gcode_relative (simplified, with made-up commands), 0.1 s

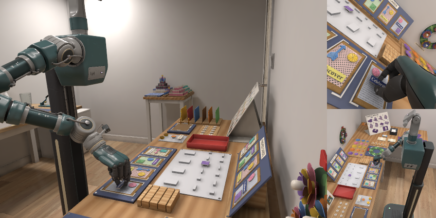R 369 -291 18, 12 -1 -99, 99 -4 12, 5, tips 16 32 124, 16 59 125, 7 45 62, -10 43 56, -22 42 51. Base. Camera 740 -919 420, -31 93 -21, 95 31 -4

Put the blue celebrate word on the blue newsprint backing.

G91 G1 X0.0 Y0.0 Z0.0 A0.1 B-0.2 C0.0 S2.7
M100 (thumb) 0.0 -3.5 0.5
M100 (index) -0.5 3.2 0.6
